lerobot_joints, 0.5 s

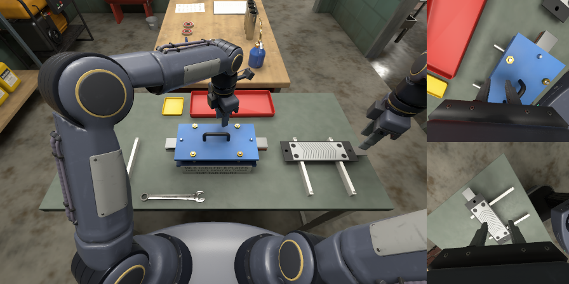R joints 8 3 -16 94 -18 76 -81, 361 -429 1016, 0 0 -100, -87 50 0, 45. L joints -32 42 2 76 -19 74 -23, 478 -29 966, 0 0 -100, -90 -43 0, 32. Torso joints 450. Base. Head 0 55. Camera 44 -1 1453, 57 0 -82, 0 -100 0
{"right_j1.pos": 8.0, "right_j2.pos": 3.1, "right_j3.pos": -16.4, "right_j4.pos": 93.7, "right_j5.pos": -18.2, "right_j6.pos": 75.7, "right_j7.pos": -81.2, "right_grip.pos": 41, "left_j1.pos": -32.4, "left_j2.pos": 42.4, "left_j3.pos": 2.5, "left_j4.pos": 76.5, "left_j5.pos": -18.8, "left_j6.pos": 73.6, "left_j7.pos": -22.6, "left_grip.pos": 29, "t1.pos": 450.4, "forward.pos": 0.0, "left.pos": 0.0, "turn_left.pos": 0.0, "pan.pos": 0.1, "tilt.pos": 55.1}

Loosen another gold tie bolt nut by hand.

{"right_j1.pos": 8.0, "right_j2.pos": 3.1, "right_j3.pos": -16.4, "right_j4.pos": 93.7, "right_j5.pos": -18.2, "right_j6.pos": 75.7, "right_j7.pos": -81.2, "right_grip.pos": 41, "left_j1.pos": -29.1, "left_j2.pos": 48.5, "left_j3.pos": 15.5, "left_j4.pos": 70.1, "left_j5.pos": -27.4, "left_j6.pos": 78.1, "left_j7.pos": -72.1, "left_grip.pos": 29, "t1.pos": 450.4, "forward.pos": -0.1, "left.pos": -0.1, "turn_left.pos": 0.0, "pan.pos": 0.1, "tilt.pos": 55.1}
